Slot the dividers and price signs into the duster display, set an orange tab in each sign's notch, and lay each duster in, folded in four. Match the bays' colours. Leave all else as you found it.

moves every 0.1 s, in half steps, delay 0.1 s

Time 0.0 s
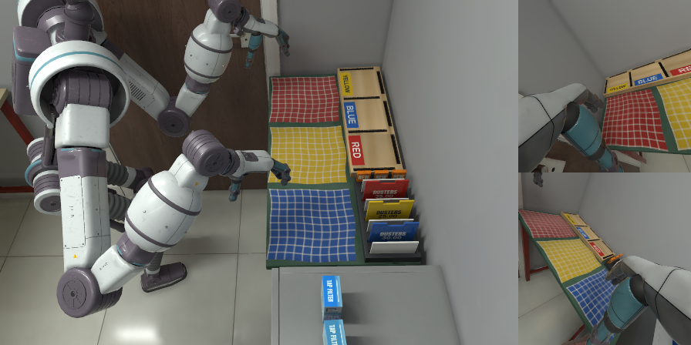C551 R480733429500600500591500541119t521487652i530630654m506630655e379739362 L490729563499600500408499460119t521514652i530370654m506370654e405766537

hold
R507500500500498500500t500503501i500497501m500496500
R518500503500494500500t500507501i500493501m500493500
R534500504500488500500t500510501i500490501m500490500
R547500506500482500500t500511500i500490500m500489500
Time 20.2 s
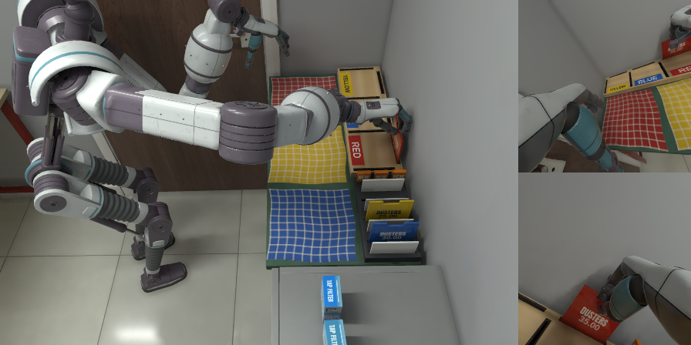C551 R589749489555583497583445497002t522545653i530567655m506567655e482658409 L490729563499600500408499460119t521514652i530370654m506370654e405766537

hold
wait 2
R502504501
hold
R500506500
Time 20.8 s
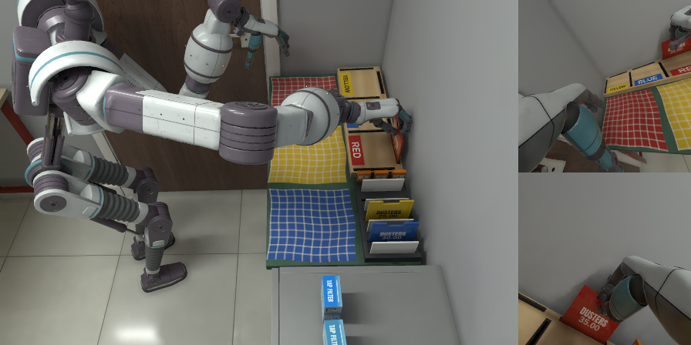C551 R589749489555583497583445497002t522545654i530566655m506567655e482659409 L490729563499600500408499460119t521514652i530370654m506370654e405766537

R500504500
R501506498
R502504501
R500506500
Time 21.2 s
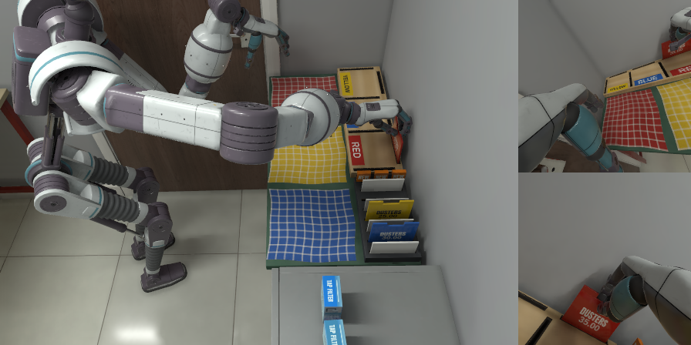C551 R589750489555583497583445497002t522545654i530566655m506567655e482659409 L490729563499600500408499460119t521514652i530370654m506370654e405766537

R500506500
hold
R502508501
R503510500
R500502500
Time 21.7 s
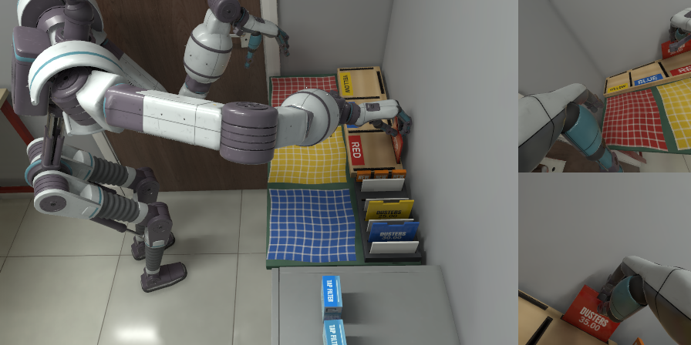C551 R589751489556583497583444497002t522545653i530567655m506568655e482660409 L490728563500600500408500460119t521514652i530370654m506370654e405766537

R500500500
hold
hold
hold
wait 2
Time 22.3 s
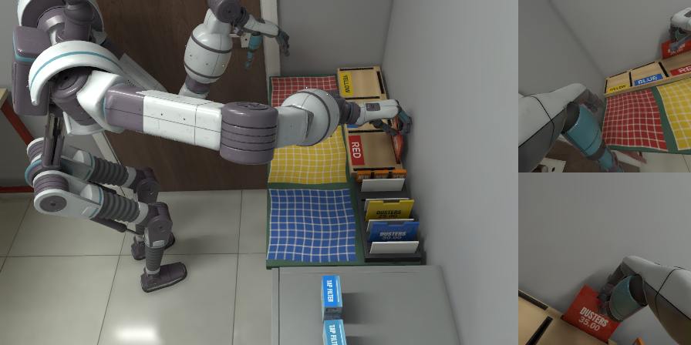C551 R589750489555583497583445497002t522545653i530567655m506568655e482660409 L490728563499600500408499460119t521514652i530370654m506370654e405766537

R503504500
R503508500t501512496i499490496m500494497
R500508500
R500508500
R501510498
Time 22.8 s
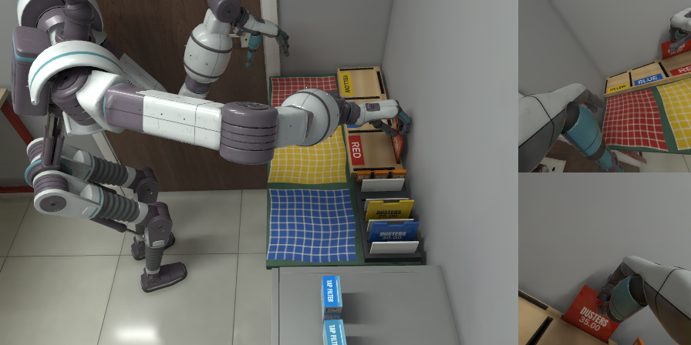C551 R589751489556583497583444497002t522545653i529567655m505568654e482660409 L490728563500600500408500460119t521514652i530370654m506370654e405766537

hold
hold
R503510500
hold
Rt501511497i500489496m501494497
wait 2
R501512498t502518495i499484494m501492496
R501516498t503528489i499478490m501488494
R501520498t503530488i499476489m501487494
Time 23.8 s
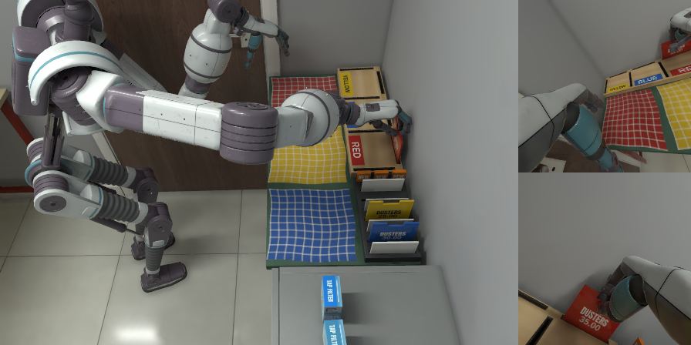C551 R589751489556583497583444497002t522546653i530567655m506568654e483660409 L490728563500600500408500460119t521514652i530370654m506370654e405766537

R503520500i500475488m501487493
R504522498t505529488m501486493
R504522498i500475488
Rt504531486i498477489m500488494
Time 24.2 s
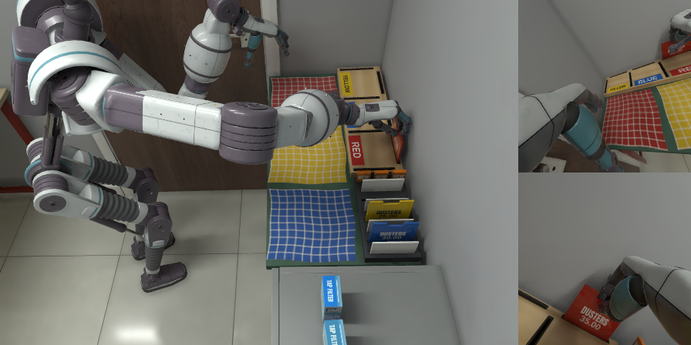C551 R589751489556583497583444497000t522547653i531567655m507568655e483660410 L490728563500600500408500460119t521514652i530370654m506370654e405766537

R504524498
hold
R505520496t505527488i503474488m500486493
R505520496
